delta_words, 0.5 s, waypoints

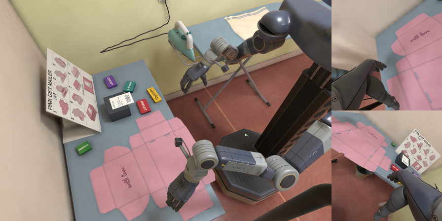R 122 827 731, 0 100 0, -92 0 -38, 96, tips 15 -12 123, 21 106 124, 4 106 125, -13 107 122, -28 104 102. L 34 821 224, 18 98 8, 79 -19 59, 96, tips 15 12 123, 21 -106 124, 4 -106 125, -13 -107 122, -28 -104 102. Base. Camera 954, -3 81 58, 100 3 0

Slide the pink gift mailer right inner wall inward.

R right 0 tipaway 0 L right 2 up 3 near 31 ccw 4 tipright 1
